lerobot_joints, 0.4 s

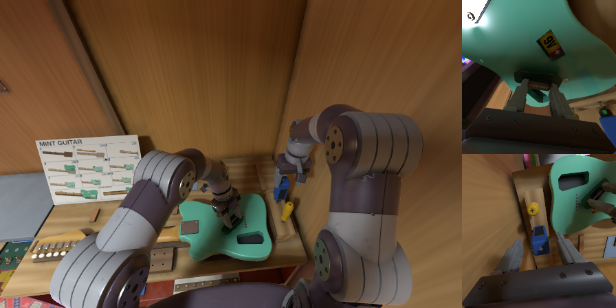R joints 9 14 14 103 0 48 -9, 431 -250 254, 1 0 -100, 0 100 0, 66. L joints -27 26 41 75 26 49 -131, 382 -54 120, -26 -24 -94, 67 -75 0, 43. Torso joints 727. Base. Camera 24 -10 807, 71 -7 -70, -10 -99 0
{"right_j1.pos": 9.4, "right_j2.pos": 14.0, "right_j3.pos": 13.7, "right_j4.pos": 102.9, "right_j5.pos": 0.1, "right_j6.pos": 48.5, "right_j7.pos": -9.3, "right_grip.pos": 70, "left_j1.pos": -26.6, "left_j2.pos": 26.1, "left_j3.pos": 41.3, "left_j4.pos": 74.6, "left_j5.pos": 25.9, "left_j6.pos": 48.9, "left_j7.pos": -130.6, "left_grip.pos": 46, "t1.pos": 726.7, "forward.pos": 0.0, "left.pos": 0.0, "turn_left.pos": 0.0}

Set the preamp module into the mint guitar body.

{"right_j1.pos": 9.4, "right_j2.pos": 14.0, "right_j3.pos": 13.7, "right_j4.pos": 102.9, "right_j5.pos": 0.1, "right_j6.pos": 48.5, "right_j7.pos": -9.3, "right_grip.pos": 70, "left_j1.pos": -37.0, "left_j2.pos": 26.5, "left_j3.pos": 41.7, "left_j4.pos": 74.5, "left_j5.pos": 21.5, "left_j6.pos": 52.1, "left_j7.pos": -141.4, "left_grip.pos": 37, "t1.pos": 726.7, "forward.pos": 0.0, "left.pos": -0.2, "turn_left.pos": 0.0}
